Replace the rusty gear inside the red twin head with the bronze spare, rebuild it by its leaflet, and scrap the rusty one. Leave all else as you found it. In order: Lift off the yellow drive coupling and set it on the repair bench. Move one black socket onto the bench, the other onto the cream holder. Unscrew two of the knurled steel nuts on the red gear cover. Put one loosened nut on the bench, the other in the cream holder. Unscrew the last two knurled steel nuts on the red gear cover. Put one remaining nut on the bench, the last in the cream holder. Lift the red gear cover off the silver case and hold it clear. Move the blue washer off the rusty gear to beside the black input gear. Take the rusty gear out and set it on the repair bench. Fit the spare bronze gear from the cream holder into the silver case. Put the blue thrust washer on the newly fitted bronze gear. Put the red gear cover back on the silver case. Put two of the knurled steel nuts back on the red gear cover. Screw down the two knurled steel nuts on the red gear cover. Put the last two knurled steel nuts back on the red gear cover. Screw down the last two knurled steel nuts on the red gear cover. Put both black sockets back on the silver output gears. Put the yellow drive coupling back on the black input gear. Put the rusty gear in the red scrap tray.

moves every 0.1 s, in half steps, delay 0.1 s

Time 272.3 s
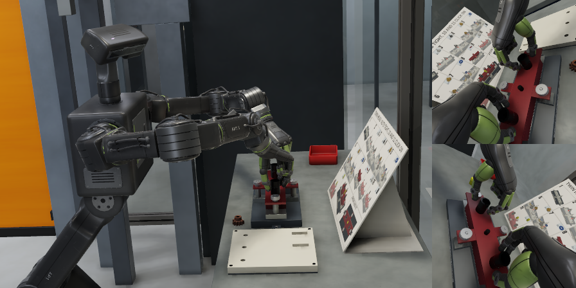C516 R536652653500600500577500564036t515521624i524572625m506572626r490541563l478540556e478593573 L540650689500600500435500576036t515479624i524428625m506428625r490460563l479460556e499619778

R493424493500508500500t500499501i500502500m500502500r500500502l500500501 L507436529500484500500t500499500i500501500r500500502l500501503
R478422479500510500500t500487501i500514500m500514500l500500501 L513446556500482500500t500495500i500502500m500501500l500499502
R460432459500510500500t500487500r500499501e453474467 L520474582500482500500t501484496i499508498m500507498r500500499l500499499
R446450441500510500500e437484454 L525494597500482500500t500493499i499504499m500503499r500500501l500499500
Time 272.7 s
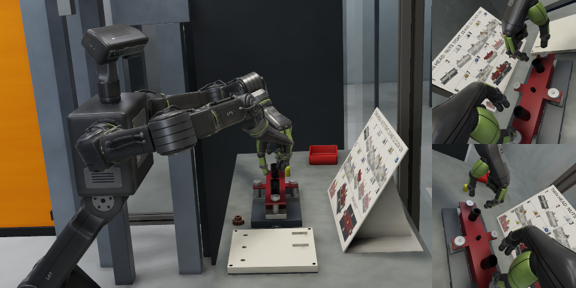C516 R535638650500600500581500559043t515518625i524576626m506576626r490541565l478540558e474587571 L542639696500600500427500569034t515477624i524429625m506428625r490460565l479461559e498614781

R438466431500512500500e425498446 L526498603500482500500t500504501i500499501m500500501r500500501l500500501
R434476426500510500500l501499501 L527498601500482500500
R432478425499510502500 L526498599500482500500
R435478424499510502500 L526508596503482499500i500499500
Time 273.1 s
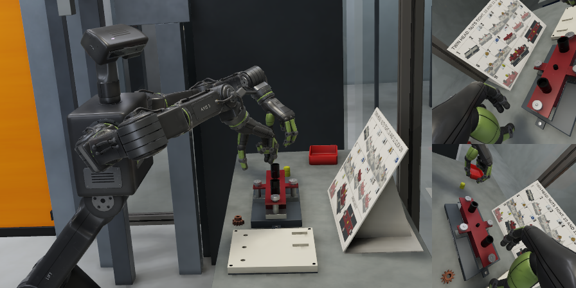C516 R522630636501600500585499552062t515508624i524586625m506586626r490540566l478540559e457586560 L548638718499600499419500558029t515474624i524431626m506430625r490460566l478461560e488614792

R434478426499508502500 L524526592503482499500
R436478430499508502500 L516548570500484500500e463510528
R442480436499508502500 L507570540500488500500e475516517
R453484448499508502500 L502568516500492500500e483514511
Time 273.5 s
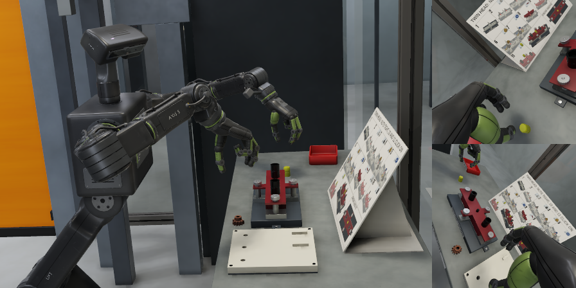C516 R508625620501600500589499546063t515508624i524586625m506586626r490540566l479539559e439593551 L554644737499600500412500547031t515476625i524430626m506430625r490460566l478461560e479615800

R467488462 L499552504500494500500e493516503
R481492478499502502500 L499528502e497510501
L498510499
R497498498
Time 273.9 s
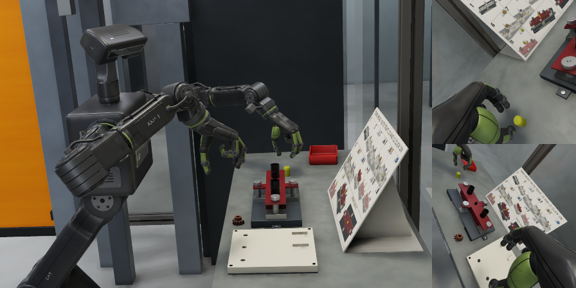C516 R500623611500600500591500542063t515508624i524586625m506586626r490540566l479539559e429599548 L554656739499600500410499543031t515476625i524430626m506430625r490460566l478461560e477619801

hold
hold
L498510499501500498500
L498528499
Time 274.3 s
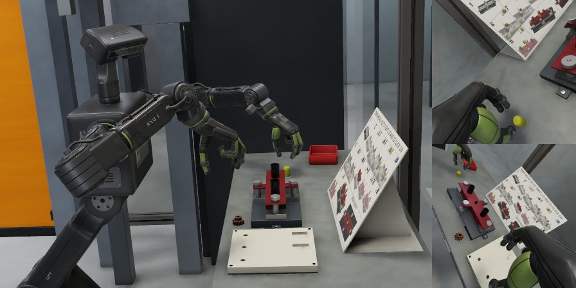C516 R500623611500600500591500542063t515508624i524586625m506586626r490540566l479539559e429599548 L554657739500600500409500543031t515476625i524430626m506430625r490460566l478461560e477618801

L499544502
L499552502
L499546502
L499530502
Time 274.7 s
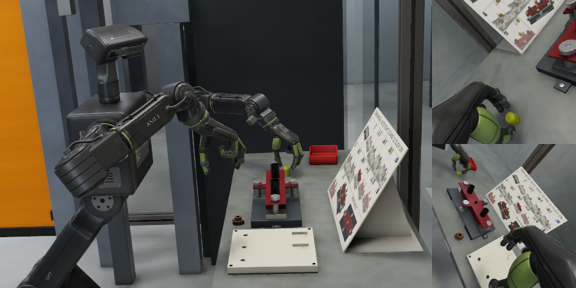C516 R500623611500600500591500542063t515508624i524586625m506586626r490540566l479539559e429599548 L555667739500600500410500543031t515476625i524430626m506430625r490460566l478461560e476621801

L497514501
L497504501
hold
Lt500498500i500503500m500501500
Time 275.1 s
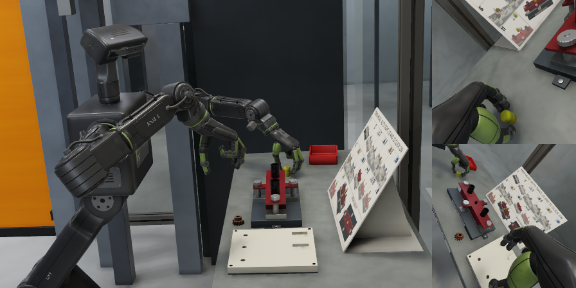C516 R500623611500600500591500542063t515508624i524586625m506586626r490540566l479539559e429599548 L555670739500600500409500542031t515476625i524430626m506430625r490460566l478461560e476623801

Lt500489500i500512500m500511500
Lt500494499i500503499m500503499r500500499l500500499
Lt500495500i500506500m500505500r500500499l501500500
Lt500498499i500504499m500502499
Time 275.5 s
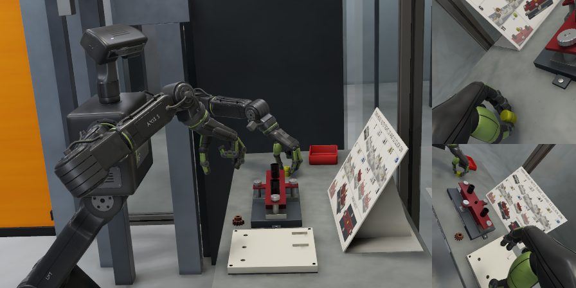C516 R500623611500600500591500542063t515508624i524586625m506586626r490540566l479539559e429599548 L555670739500600500409500542019t515470624i524436626m506436625r490460566l478461559e476623801

Lt501492498i499508499m500505499r500500499l500500499
Lt501490497m500505498r500500497l500500497
Li499506498l501500497
Lt501490497i499507497r500500497l501499497
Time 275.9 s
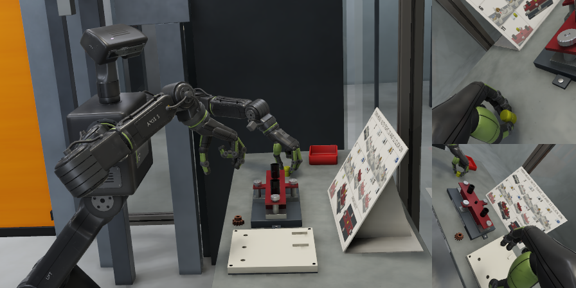C516 R500623611500600500591500542063t515508624i524586625m506586626r490540566l479539559e429599548 L555670739500600500409500542015t515468624i524438626m506439624r490460564l479461558e476623801

Lt502489497i499508497m499503499r500500497
Ll500500498
Lr500500497l500500498
Lm500503499l500500498
hold
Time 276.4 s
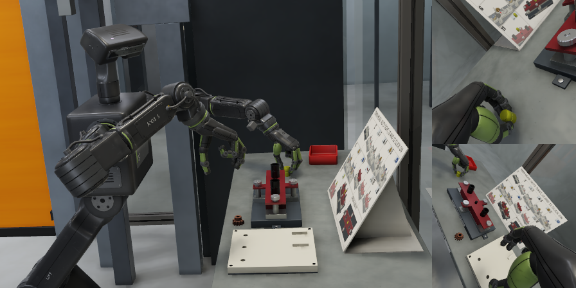C516 R500623611500600500591500542063t515508624i524586625m506586626r490540566l479539559e429599548 L555670739500600500409500542014t515468624i524438625m506440624r490460559l479460554e476623801

L498486499r500499498l500499498
L498466499
L500440500
R497498501 L499420502r499499499l500499499
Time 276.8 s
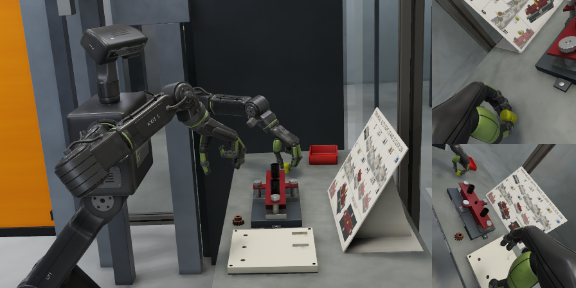C516 R500623611500600500591500542063t515508624i524586625m506586626r490540566l479539559e429599548 L555666739500600500409500542014t515468624i524438625m506440624r490459557l478459552e476622801

L497406501
L498398499e512464496
L495404482r500499499
L490416457
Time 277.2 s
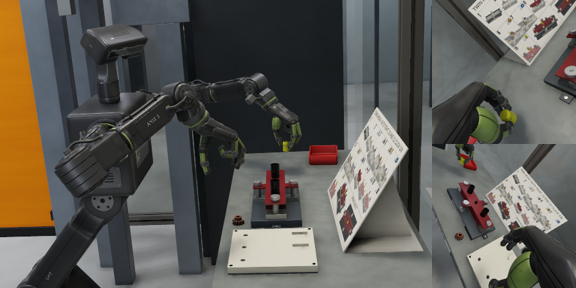C516 R500623611500600500591500542063t515508624i524586625m506586626r490540566l479539559e429599548 L555645739500600500409500543014t515468624i524438625m506440624r490458557l478458551e478616800

L483444431
L479474412501500498500
L475494403
L475498400
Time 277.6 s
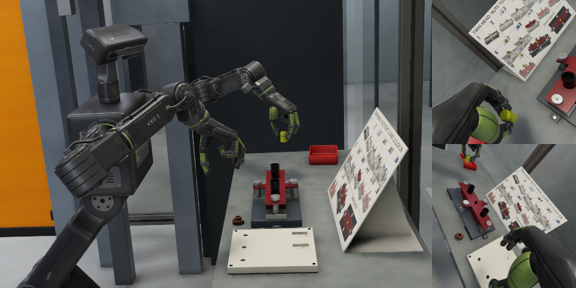C516 R500623611500600500591500542063t515508624i524586625m506586626r490540566l479539559e429599548 L551636722500600501410500543014t515468624i524438625m506440624r490458556l478458551e486612794

L475498400i498508498r500499500e549488446
L474498401e548488441
L474498401e547494435
L474498401e545492427
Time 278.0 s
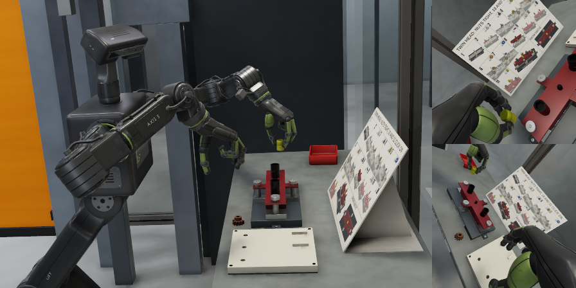C516 R500623611500600500591500542063t515508624i524586625m506586626r490540566l479539559e429599548 L546636700500600501410500543014t515468624i524438626m506440624r490457556l478458551e497610782

L475500400498500499500m500502499
L475502403
L478518416
L483540439
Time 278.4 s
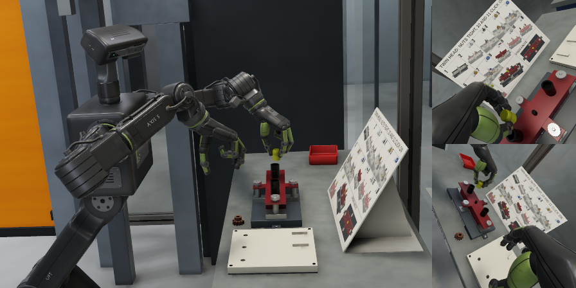C516 R500623611500600500591500542063t515508624i524586625m506586626r490540566l479539559e429599548 L540637678500600501410500543014t515468624i524438626m506440624r490457556l478458551e506609765

L488550463
L494544487
L496526499
L496510502
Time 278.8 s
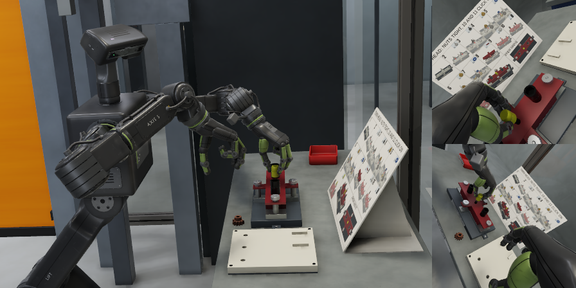C516 R500623611500600500591500542063t515508624i524586625m506586626r490540566l479539559e429599548 L539647671500600501409500542014t515468624i524438626m506440624r490457556l478458551e509614757

hold
hold
hold
L499500504
L500504507
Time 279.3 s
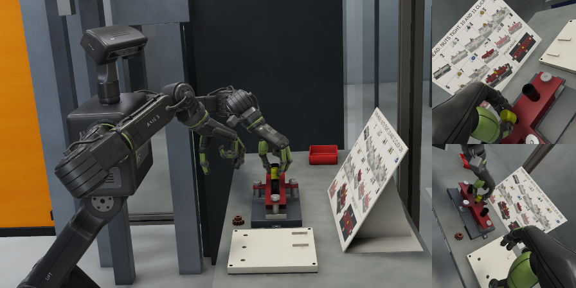C516 R500623611500600500591500542063t515508624i524586625m506586626r490540566l479539559e429599548 L539647671500600500410500543014t515468624i524438626m506440624r490457556l478458551e509615757

L498506506
L498508503
L499508502
L499508502
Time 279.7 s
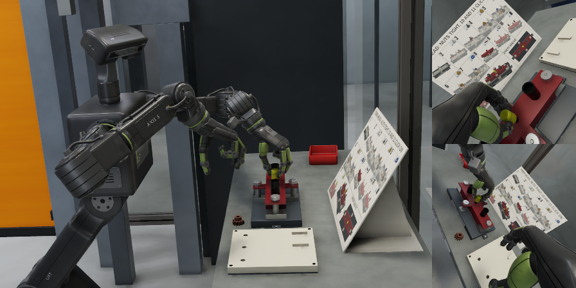C516 R500623611500600500591500542063t515508624i524586625m506586626r490540566l479539559e429599548 L539649672501600500410500543014t515468624i524438626m506440624r490457556l478458551e509616758

L498510503
L498510503
L498508503t502489497i498510497
Lt502487496m500503499
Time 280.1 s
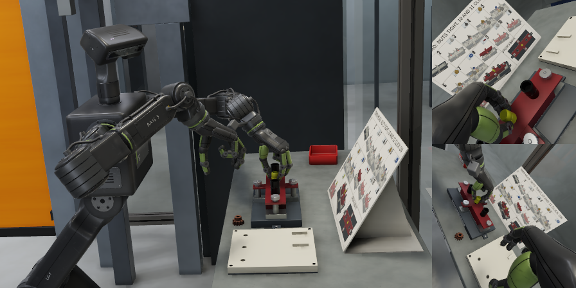C516 R500623611500600500591500542063t515508624i524586625m506586626r490540566l479539559e429599548 L539651671501600500410501543014t515468624i524438626m506440624r490457556l478458551e508617758

Lt502485496i498511496m500504499
Lt503484495i498512496
hold
L498506503t504475490i497516494m500509496
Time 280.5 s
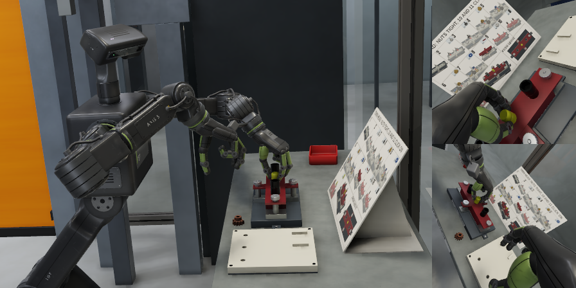C516 R500623611500600500591500542063t515508624i524586625m506586626r490540566l479539559e429599548 L539651671501600500410501543013t515468624i524438626m506440624r490457556l478458551e508617758

L498510503t505468486i497520492m500512494
L498514503
L498518503t505468486i497521492e499504502
L499518502e500502500
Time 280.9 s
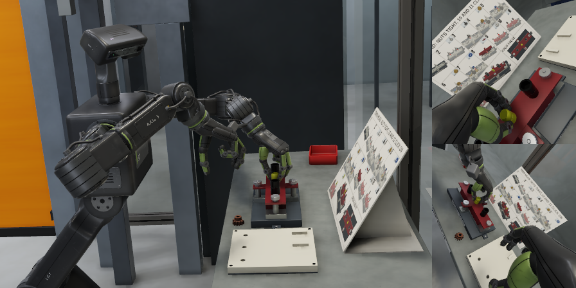C516 R500623611500600500591500542063t515508624i524586625m506586626r490540566l479539559e429599548 L539652671501600500409501543012t515467624i525439626m507441624r490457556l478458551e508618758

L499516502
L498504503
L498492503
L499492502t507468485i493520491
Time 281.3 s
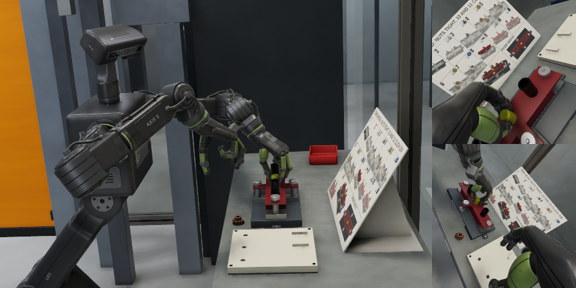C516 R500623611500600500591500542063t515508624i524586625m506586626r490540566l479539559e429599548 L539653672501600500409501542011t513467624i527440625m507441624r490457556l478458551e508618758

L499498502t507472488i493518492m499510496r500500499
L498500503t507475490i495517493m499508497
Lt507477492i498517494m499506498
Lt506477491
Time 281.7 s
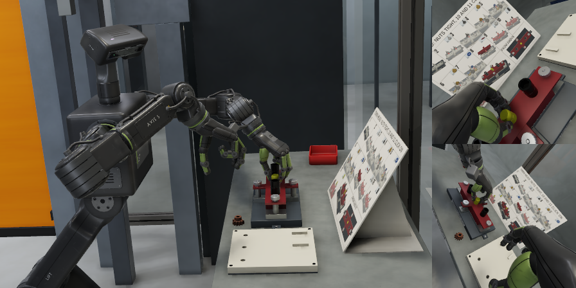C516 R500623611500600500591500542063t515508624i524586625m506586626r490540566l479539559e429599548 L539653671501600500410500543012t515467624i523438626m506442624r490457556l478458551e508617758

L499500502t505477491i497517493
Lt505476491m500506497
Lt502488497i498508498m500503499
Lt500501500i500499500m500499500
Lt500502500i500497500m500497500
Lt500504500i500496500m500495500
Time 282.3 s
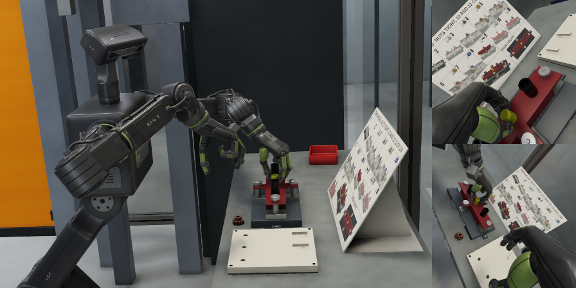C516 R500623611500600500591500542063t515508624i524586625m506586626r490540566l479539559e429599548 L539653672501600500409500543015t515469624i525437626m506441624r490457556l478458551e508617758

Lt501508500i500491500m500490501r500502502l500501502
Lt501508500i499493500m500491501r500501504l500501503
Lt500504500i499497500r500503505l501503504
Lr500501506l501501505
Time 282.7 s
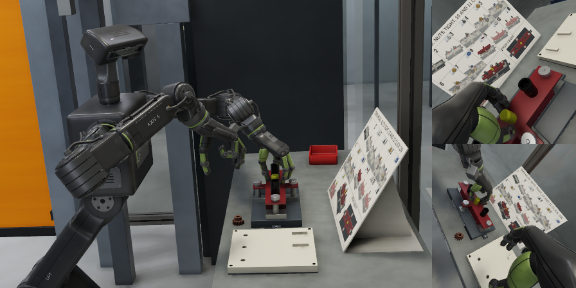C516 R500623611500600500591500542063t515508624i524586625m506586626r490540566l479539559e429599548 L539653672500600500409500543031t515477624i524429626m506431625r490459559l478459553e508618758

L498488503500504500500m501499500
L499470502500508500500r500499503l500500503
L497448501500516500500r500500502
L492432497500524500500t500499500i500501499m500501500r500500503l500500502
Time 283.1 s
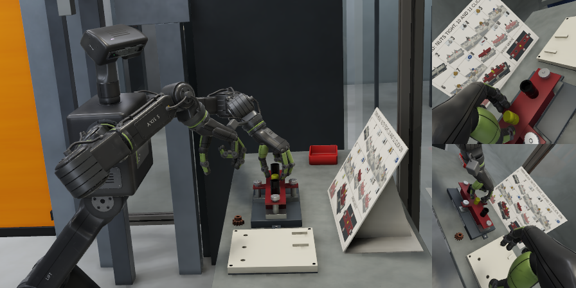C516 R500623611500600500591500542063t515508624i524586625m506586626r490540566l479539559e429599548 L539649671500600500412500547032t515477624i524430626m507430625r490459564l478461558e508616759

L477440485500528500500r500500502
L454460465499530502500
L437478450499530502500
L428490441500530500500e510490463
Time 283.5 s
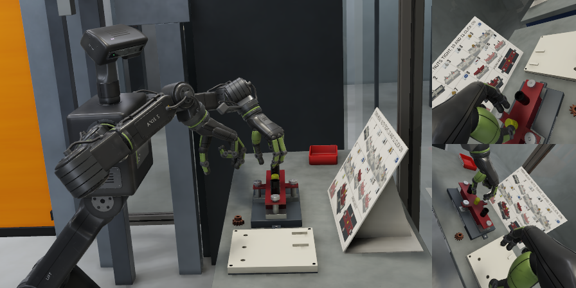C516 R500623611500600500591500542063t515508624i524586625m506586626r490540566l479539559e429599548 L532638666500600500424500565030t515476624i524431625m506431625r490459566l478461559e509611757

L425496439500530500500
L425498439499530502500
L431514445499530502500
L440536453497530501500
